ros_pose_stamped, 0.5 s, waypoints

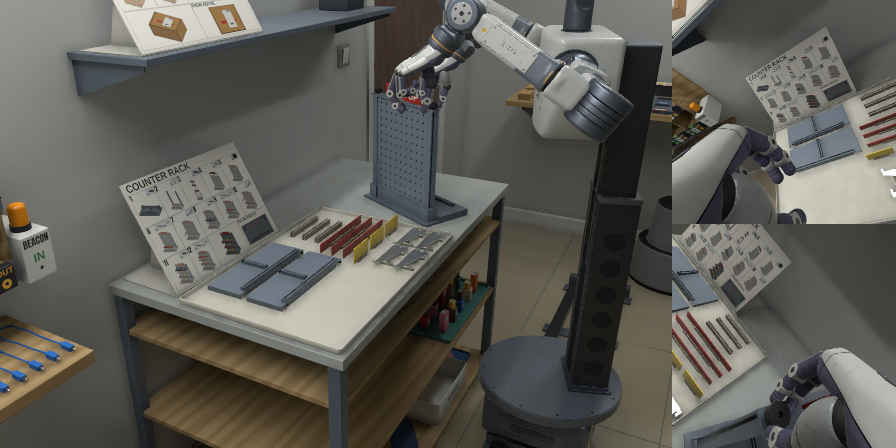R 418 33 367, 0 0 -100, 100 1 0, 17, tips 15 30 124, 24 63 126, 6 62 125, -10 43 56, -22 42 51. L 450 461 457, 0 0 -100, -100 7 0, 33, tips 15 -23 125, 24 -70 125, 6 -71 125, -10 -40 66, -21 -39 59. Base. Camera 364 1865 791, 17 -90 -40, -98 -18 -2
right_pose: {position: {x: 0.4181, y: 0.0327, z: 0.3671}, orientation: {x: -0.704, y: -0.710, z: 0.001, w: 0.000}}
right_gripper: {position: 0.0172}
right_thumb: {thumb_x: 0.0150, thumb_y: 0.0303, thumb_z: 0.1242}
right_index: {index_x: 0.0244, index_y: 0.0634, index_z: 0.1256}
right_middle: {middle_x: 0.0062, middle_y: 0.0616, middle_z: 0.1250}
right_ring: {ring_x: -0.0104, ring_y: 0.0431, ring_z: 0.0558}
right_little: {little_x: -0.0219, little_y: 0.0417, little_z: 0.0509}
left_pose: {position: {x: 0.4498, y: 0.4611, z: 0.4572}, orientation: {x: -0.681, y: 0.732, z: 0.001, w: 0.000}}
left_gripper: {position: 0.0325}
left_thumb: {thumb_x: 0.0146, thumb_y: -0.0228, thumb_z: 0.1245}
left_index: {index_x: 0.0241, index_y: -0.0700, index_z: 0.1252}
left_middle: {middle_x: 0.0061, middle_y: -0.0705, middle_z: 0.1255}
left_ring: {ring_x: -0.0097, ring_y: -0.0404, ring_z: 0.0662}
left_little: {little_x: -0.0215, little_y: -0.0391, little_z: 0.0594}
base: {forward: 0.0000, left: 0.0000, turn_left: 0.000}

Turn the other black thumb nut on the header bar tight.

right_pose: {position: {x: 0.4173, y: 0.0330, z: 0.3674}, orientation: {x: -0.569, y: -0.822, z: 0.001, w: 0.000}}
right_gripper: {position: 0.0324}
right_thumb: {thumb_x: 0.0146, thumb_y: 0.0239, thumb_z: 0.1242}
right_index: {index_x: 0.0240, index_y: 0.0715, index_z: 0.1257}
right_middle: {middle_x: 0.0064, middle_y: 0.0711, middle_z: 0.1252}
right_ring: {ring_x: -0.0104, ring_y: 0.0411, ring_z: 0.0618}
right_little: {little_x: -0.0209, little_y: 0.0397, little_z: 0.0559}
left_pose: {position: {x: 0.4497, y: 0.4612, z: 0.4572}, orientation: {x: -0.681, y: 0.732, z: 0.001, w: 0.000}}
left_gripper: {position: 0.0330}
left_thumb: {thumb_x: 0.0148, thumb_y: -0.0229, thumb_z: 0.1245}
left_index: {index_x: 0.0242, index_y: -0.0701, index_z: 0.1259}
left_middle: {middle_x: 0.0058, middle_y: -0.0702, middle_z: 0.1256}
left_ring: {ring_x: -0.0104, ring_y: -0.0402, ring_z: 0.0657}
left_little: {little_x: -0.0209, little_y: -0.0388, little_z: 0.0595}
